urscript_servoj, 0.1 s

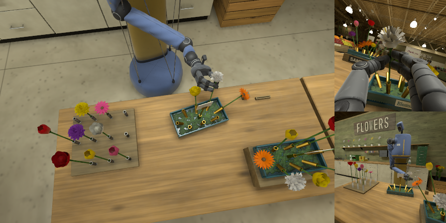R joints -3 -3 -44 83 43 29 77, 704 130 927, 93 3 35, -5 -97 23, 0, tips 0 -12 176, 15 10 178, -15 11 178. Torso joints 888. Base. Camera 1036 -212 1711, -33 10 -94, 32 95 -1
servoj([-0.0505, -0.0577, -0.7730, 1.4521, 0.7523, 0.5001, 1.3470])
rq_move(255)
set_thumb([0.000, -0.012, 0.176])
set_index([0.015, 0.010, 0.178])
set_middle([-0.015, 0.011, 0.178])
set_torso([0.888])
set_base([0.000, 0.000, 0.0000])

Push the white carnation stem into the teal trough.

servoj([-0.0435, -0.0638, -0.7584, 1.4160, 0.7480, 0.5205, 1.3666])
set_thumb([0.000, 0.001, 0.170])
set_index([0.015, -0.001, 0.174])
set_middle([-0.015, 0.000, 0.174])
